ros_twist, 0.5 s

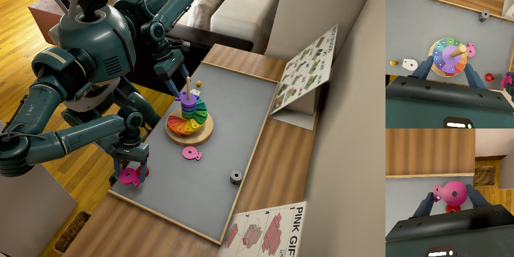R 350 -338 823, 10 -46 -88, -98 -21 0, 78. L 383 -9 965, 47 0 -88, -2 -100 0, 76. Base. Camera 714 -606 1564, -27 57 -78, 90 43 -1

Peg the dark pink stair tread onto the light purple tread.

right_twist: {linear: {x: 0.038, y: 0.124, z: 0.190}, angular: {x: 0.00, y: 0.01, z: 1.81}}
right_gripper: {position: 0.068}
left_twist: {linear: {x: -0.125, y: 0.153, z: -0.016}, angular: {x: -0.13, y: 0.39, z: 1.19}}
left_gripper: {position: 0.076}
cmd_vel: {linear: {x: 0.000, y: 0.000}, angular: {z: 0.000}}
